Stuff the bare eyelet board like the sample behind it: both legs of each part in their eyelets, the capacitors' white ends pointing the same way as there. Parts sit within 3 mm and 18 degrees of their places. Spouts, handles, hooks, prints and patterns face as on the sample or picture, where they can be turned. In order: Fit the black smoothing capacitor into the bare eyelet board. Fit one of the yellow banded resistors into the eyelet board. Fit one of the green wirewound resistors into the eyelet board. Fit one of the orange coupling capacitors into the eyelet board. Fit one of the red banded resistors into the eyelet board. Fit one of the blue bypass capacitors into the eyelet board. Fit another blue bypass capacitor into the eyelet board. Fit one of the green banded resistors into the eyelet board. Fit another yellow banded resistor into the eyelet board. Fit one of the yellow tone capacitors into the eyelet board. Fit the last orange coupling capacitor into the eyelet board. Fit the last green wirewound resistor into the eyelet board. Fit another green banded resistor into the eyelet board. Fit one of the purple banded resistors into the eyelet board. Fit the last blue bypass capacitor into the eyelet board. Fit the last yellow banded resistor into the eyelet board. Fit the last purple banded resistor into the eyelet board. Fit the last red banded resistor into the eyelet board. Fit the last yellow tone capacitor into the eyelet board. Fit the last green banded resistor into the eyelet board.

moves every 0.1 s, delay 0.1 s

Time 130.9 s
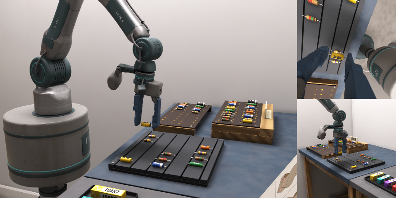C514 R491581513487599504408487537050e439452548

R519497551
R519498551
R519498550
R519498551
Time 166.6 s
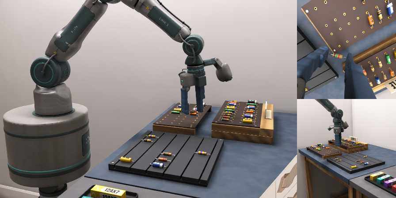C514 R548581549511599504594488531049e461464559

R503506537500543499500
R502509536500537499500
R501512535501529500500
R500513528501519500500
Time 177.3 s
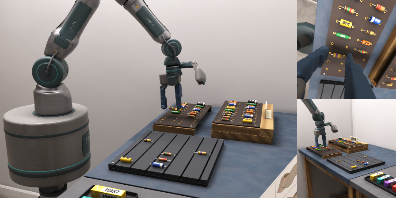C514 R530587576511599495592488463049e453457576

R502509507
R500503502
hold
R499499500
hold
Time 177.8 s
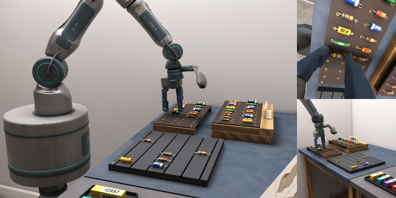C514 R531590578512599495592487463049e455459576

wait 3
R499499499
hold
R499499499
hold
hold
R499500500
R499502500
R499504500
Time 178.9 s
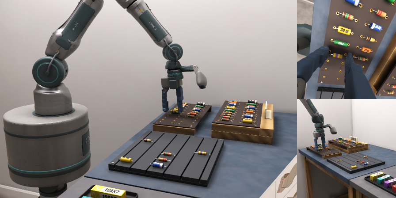C514 R531590578512599495592487463049e456459576

R499504500
R499504500
R499504499
R499503499
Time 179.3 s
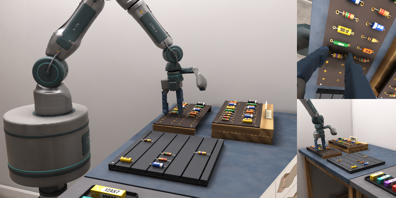C514 R531593578512599495592487463049e457460576

R499502500
hold
R499500500
hold
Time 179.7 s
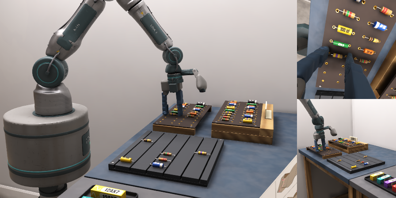C514 R531594578511599495592488463049e458460576

hold
R499499500500500500510
R499499500500500500507
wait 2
R499494499
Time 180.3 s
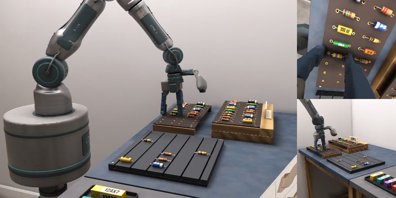C514 R531594578511599495592488463056e458461576

R499486498
R497479489
R495478474
R493481459
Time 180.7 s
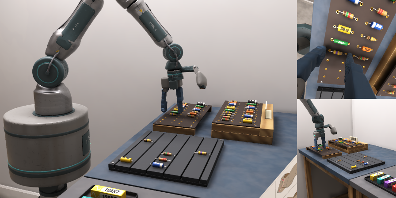C514 R531589576511599495592488463056e455458575

R491485451
R490489448
R490492447
R490493446
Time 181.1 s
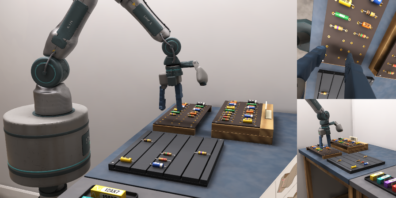C514 R527583554511599496592488463056e448455564

R490494446
R490496447
R490497447
R490498447
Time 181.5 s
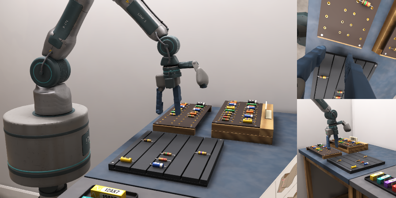C514 R524581534511599496592488463056e447454557

R490498447499500499500
R490498447
R490499447
R491500447
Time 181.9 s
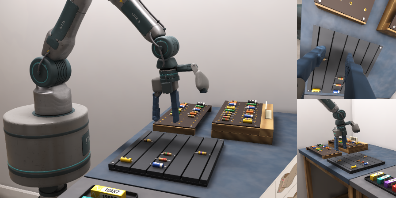C514 R519580508512599496592487463056e446457545

R491501447
R490503448
R490503448
R490504448
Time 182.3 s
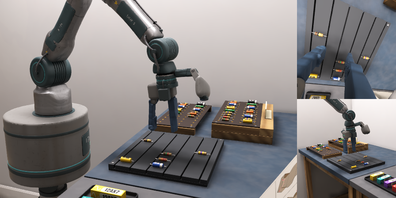C514 R516582485512599496592487463056e446462533

R490506448
R491509451
R492511456
R493512466
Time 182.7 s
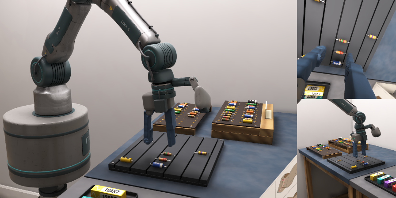C514 R512585466512599496592488463056e447468524

R495512479
R497509491
R499504498
hold
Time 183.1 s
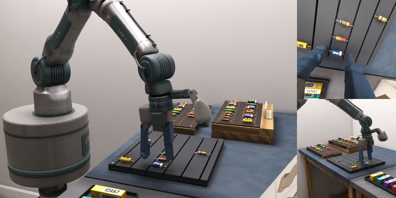C514 R510591455512599496592487463056e448473517

hold
R499499501
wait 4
R499498502
hold
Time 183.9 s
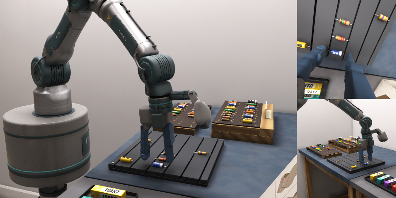C514 R510591455512599496592487463056e449474517

R499498502
hold
hold
R499504501
R499510500
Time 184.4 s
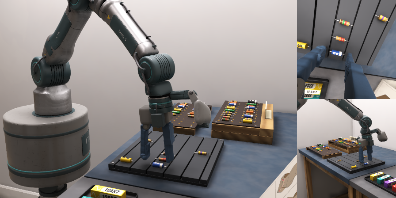C514 R510591456512599495592487463056e449474517

R499512500
R499510500
R499506501
R499503501
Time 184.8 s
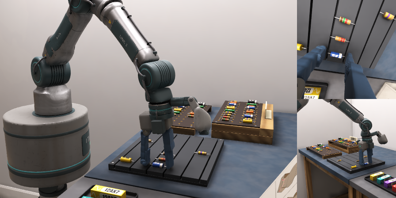C514 R510596455512599496592487463056e450476515

hold
hold
R499500501499500499488
hold
hold
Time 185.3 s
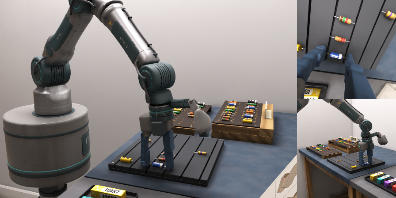C514 R510596455512599495592487463056e450476515

hold
hold
R501500500500500499493
R501499501
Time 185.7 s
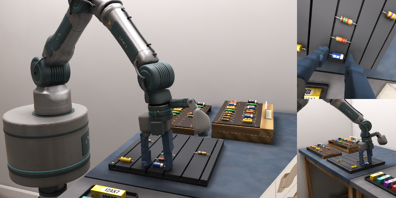C514 R510596455512599495592487463050e450476515

R499498501499500499504
R498495502
R498491502
R499486501
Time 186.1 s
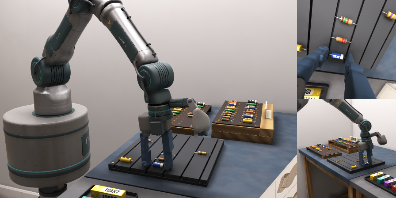C514 R510596456512599495592487463050e449474516

R499483501
R501480506
R504478515
R508478528
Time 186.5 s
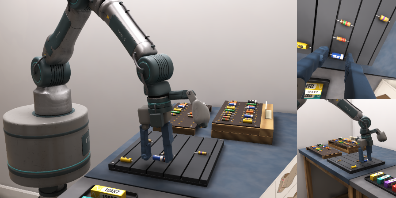C514 R510589457513599495592486463050e447470520

R512481541
R516486550
R517490554
R518492555
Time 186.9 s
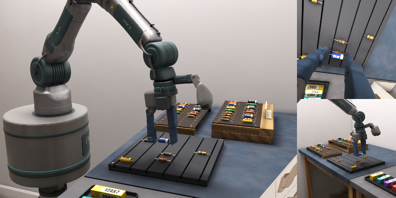C514 R516582475512599494592486463050e448464531

R517493554501500500500
R517495555
R518496555
R518497555
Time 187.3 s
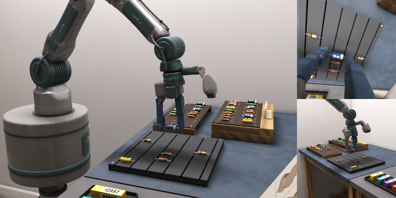C514 R524580498512599494592487463050e450460543

R517498554501499500500
R517499555
R518501555
R518502555501500500500
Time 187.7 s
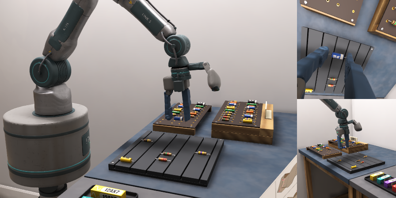C514 R532580521512599495592487463050e453459553

R517503554
R517504554
R518506554
R517509551
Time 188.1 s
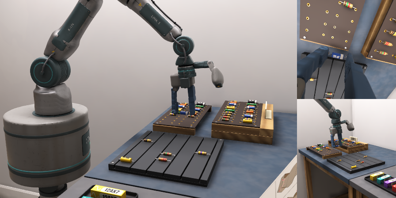C514 R540582544511599495592488463050e458461562

R515512547
R511514536
R507514523
R503510511
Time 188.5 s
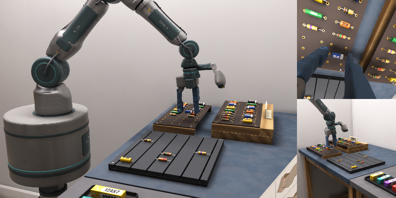C514 R546588561511599495592487463050e464465569

R500504504
R499500500
hold
hold
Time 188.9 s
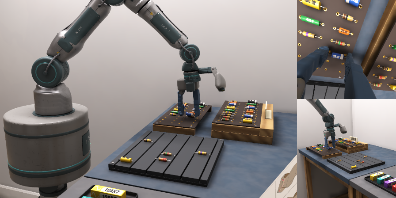C514 R547590563512599495592487463050e464466569

hold
hold
hold
R499499500
R499499499
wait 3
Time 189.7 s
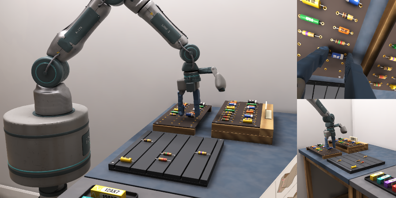C514 R547590563512599496592487463050e464466569

R499500501
R498502500500501500500
R498504500
R499504500
R499504500
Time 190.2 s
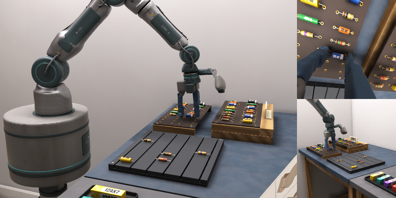C514 R547591563512599495592488463050e465466569

R499503500
R498503500
R499502500
R499501500
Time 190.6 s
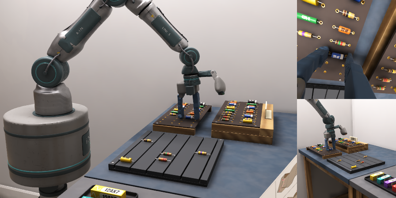C514 R547593563512599495592488463050e466467569

hold
hold
R499499501
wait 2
R499499500500500500510
R499499500500500500506
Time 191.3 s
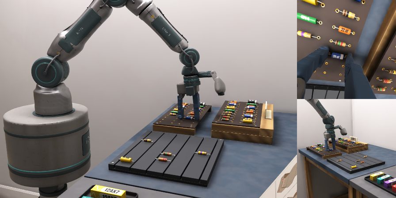C514 R547594563512599495592488463050e466467569

hold
hold
R499497500
R499490500
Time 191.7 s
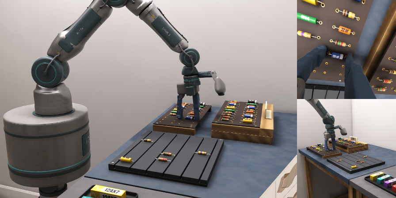C514 R547594563511599495592488463056e466467569

R497483497
R490479488
R481479477500500500505
R474482467
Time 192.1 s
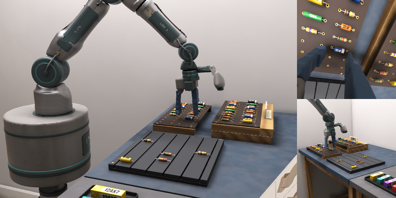C514 R543586558512599495592487463056e460462567

R471487461
R469492459
R469495459
R469496459499500500500
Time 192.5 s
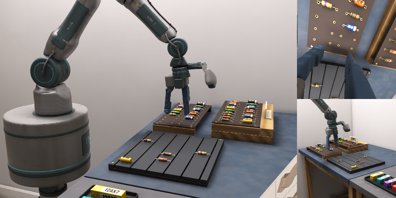C514 R532583543512599496592487463061e453458562

R468498459
R468500460
R469502460
R469504460
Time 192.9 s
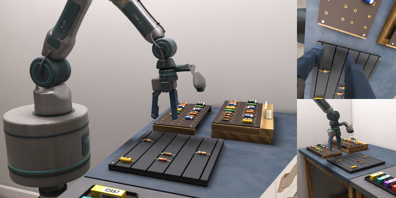C514 R517583523512599496592487463061e444454553

R469507460
R473509465499500500500
R477512471
R484513482
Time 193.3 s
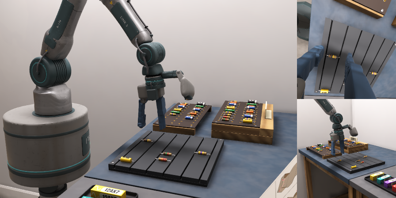C514 R506587508513599495592487463061e441454545

R491512491
R497506497
hold
hold
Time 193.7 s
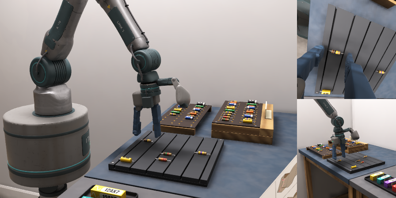C514 R504591505512599495592487463061e442456543

R499499501
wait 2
R499504501
R499509501500499500500
R499512501
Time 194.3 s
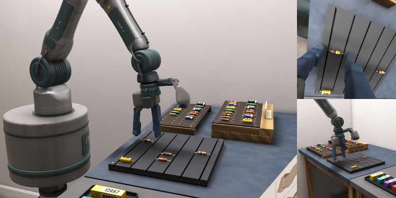C514 R504592505512599495592487463061e444457542

R500510501
R499506501
R499503501
hold
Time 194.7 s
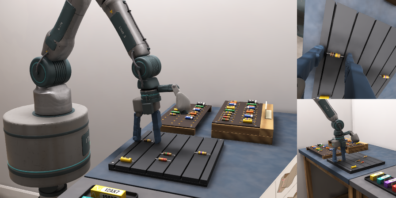C514 R504596505512599495592487464061e446458541

hold
R499501501500500499491
hold
hold
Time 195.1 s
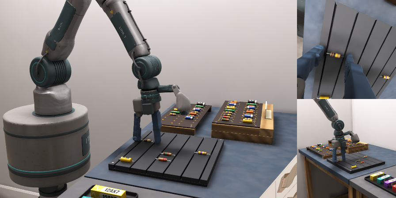C514 R503596505511599496592488464053e446458541

hold
hold
R499500501
R498500501499500498491
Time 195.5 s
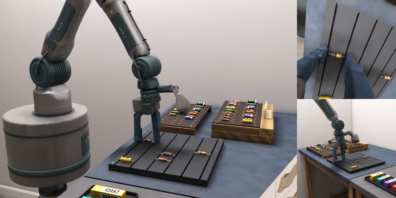C514 R503596505511599496592488464052e446458541

hold
hold
hold
hold
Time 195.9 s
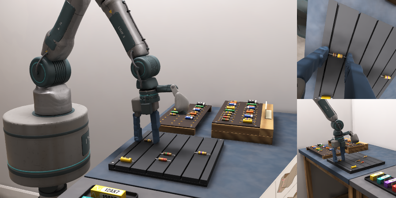C514 R503596506511599496592488464049e445458541

R499499501499500499493
R499497501
R498495501
R499492501500500499500
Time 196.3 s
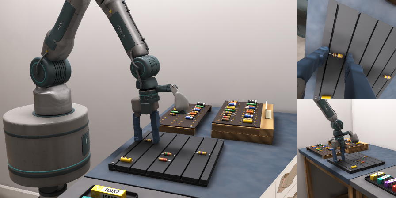C514 R503596506512599495592487464049e445458541

R499490501500500500504
R499488501500500500500
R499486501
R500484506
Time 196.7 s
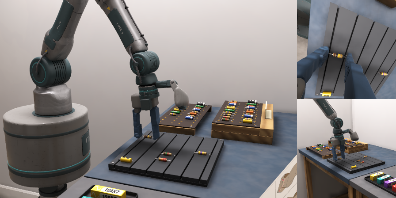C514 R503591506512599495592487464049e442455543

R503481513
R508481524
R513483536
R517487545
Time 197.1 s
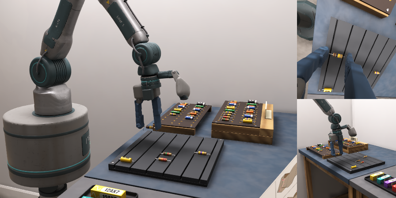C514 R506584515512599495592487464049e439452550

R518491548
R518494549501500500500
R518496549
R518498550
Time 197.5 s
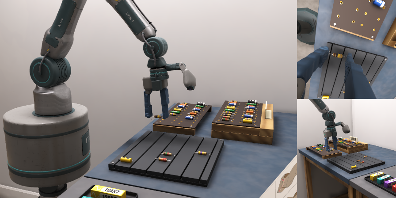C514 R513582533512599494592487463049e440451557

R518501550
R519503549
R519505549501500500500
R517508546
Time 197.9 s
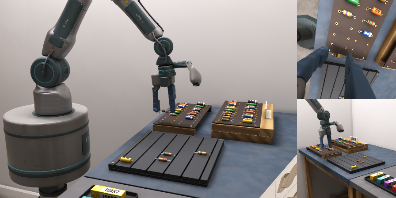C514 R523583556511599494592487463049e446453567

R515511541
R511512530
R506512518
R502510509
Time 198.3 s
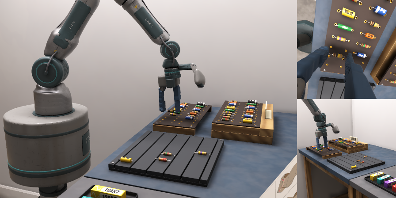C514 R528588569511599495592488463049e451456572

hold
hold
R499499499
hold
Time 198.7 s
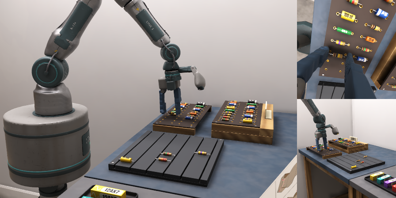C514 R528590570512599495592488463049e454457573

hold
hold
R499500500
R498502500
R498504500
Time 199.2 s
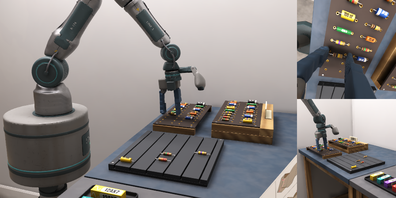C514 R528591570511599495592488463049e454458573

R499504500
R500504499
R499504499
R499503500
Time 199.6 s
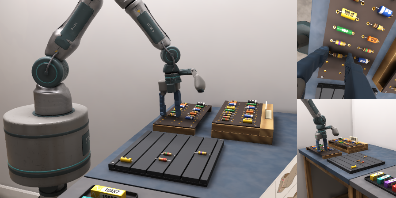C514 R528593570511599495592488463049e455459573

R499502500
R499501500
hold
hold
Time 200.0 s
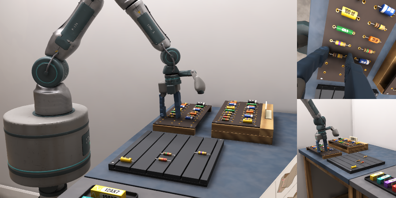C514 R528594570511599495592488463049e456459573

R499499500500500500510
R499499500500500500507
hold
hold
R499494500
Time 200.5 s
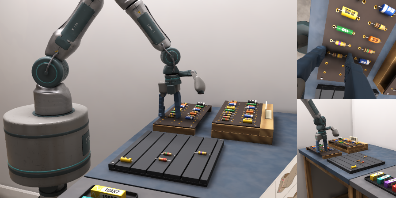C514 R528594570511599495592488463056e456459573

R499486499
R501480491
R504477478
R506479464500500500504
